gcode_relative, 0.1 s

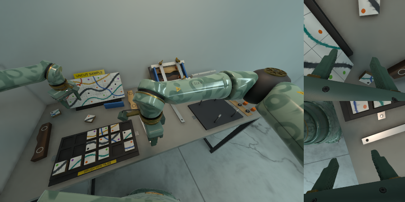R 323 25 153, 0 1 -100, 93 36 0, 64. L 506 497 105, 5 11 -99, -93 38 0, 64. Base. Head 5 46. Camera 139 6 536, 69 6 -72, 8 -100 0

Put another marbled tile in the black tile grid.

T1 G91 G1 X0.1 Y-0.3 Z-0.1
T2 G91 G1 X-3.2 Y25.6 Z-3.0 A0.8 B-0.6 C-2.9 S63.9
